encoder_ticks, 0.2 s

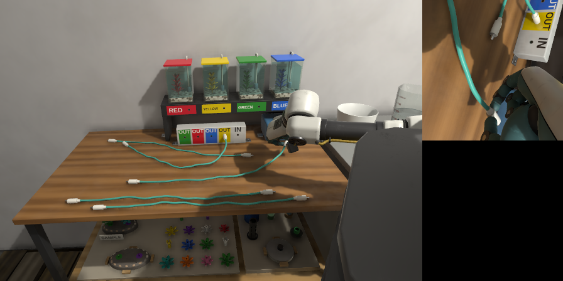R joints -14 30 100 -10 -65 1, 332 -503 41, -23 -63 -74, 97 -5 -25, 2, tips 18 34 107, 19 57 108, 7 45 62, -10 43 56, -22 42 51. Torso joints 434. Base. Camera 159 251 466, 46 -75 -48, -86 -51 -4
1889,2388,3181,1937,1312,2054,2,18,34,107,19,57,108,7,45,62,-10,43,56,-22,42,51,434,0,0,2048

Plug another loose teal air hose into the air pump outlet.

1852,2454,3185,2027,1398,1983,0,19,43,103,20,48,103,7,45,63,-11,43,57,-22,42,51,434,0,0,2048
